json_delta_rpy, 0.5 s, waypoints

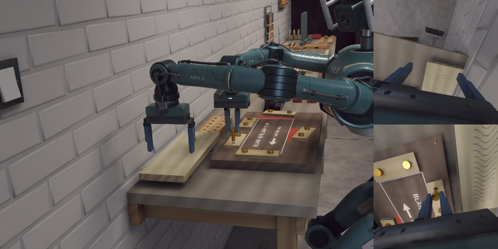R 439 97 94, 1 -1 -100, 100 -1 1, 19. L 546 407 126, 0 -1 -100, 100 0 0, 110. Base. Camera 114 1540 523, 31 -91 -27, -95 -30 -6

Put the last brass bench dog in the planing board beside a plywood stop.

{"right": {"position": {"x": 0.4, "y": 0.6, "z": -36.6}, "rotation": {"roll": -0.2, "pitch": -0.5, "yaw": 0.1}, "grip": 0.09}, "left": {"position": {"x": 0.0, "y": 0.1, "z": -0.1}}, "base": {"forward": 0.0, "left": -0.1, "turn_left": 0.0}}
